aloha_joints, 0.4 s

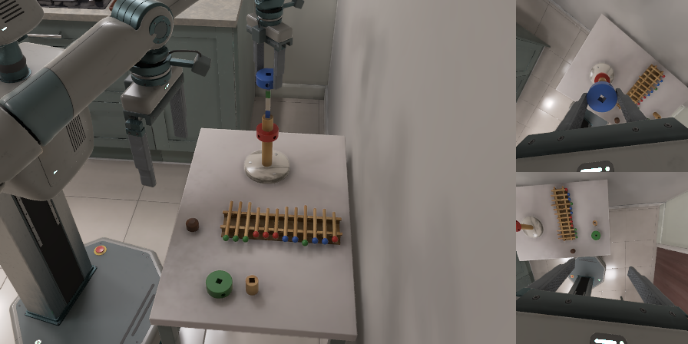R joints 133 32 -94 96 -51 105 -113, 499 -155 483, 0 0 -100, 0 -100 0, 128. L joints 123 57 -101 103 -69 102 -76, 545 360 335, 0 -1 -100, 83 -55 1, 66. Torso joints 601. Base. Camera 861 -749 1082, -22 69 -69, 95 30 0
[2.141, 0.987, -1.759, 1.799, -1.199, 1.774, -1.333, 0.52, 2.325, 0.566, -1.633, 1.669, -0.892, 1.836, -1.964, 1.00, 0.601, 0.000, 0.000, 0.000]

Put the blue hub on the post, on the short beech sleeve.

[2.128, 0.984, -1.764, 1.805, -1.211, 1.766, -1.320, 0.44, 2.325, 0.566, -1.633, 1.669, -0.892, 1.836, -1.964, 1.00, 0.601, 0.000, 0.000, 0.000]
